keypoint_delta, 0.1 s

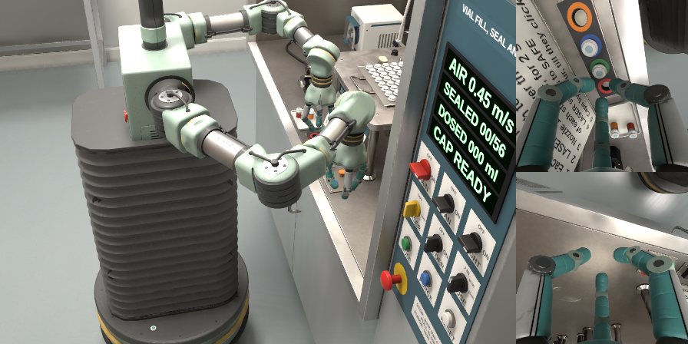R 232 968 1165, 0 100 0, 5 0 100, 34, tips 0 -25 147, 22 13 147, -22 12 147. L 198 1023 1523, 1 100 -1, -93 1 -37, 22, tips 0 19 146, 17 -9 146, -16 -10 146. Base. Camera 1093, 1 62 78, 100 -1 0

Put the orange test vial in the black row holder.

R500500501500499504500499495i500500500m501500500 L493488553494500500502500503t500500500i500500500m499500500 B500500500
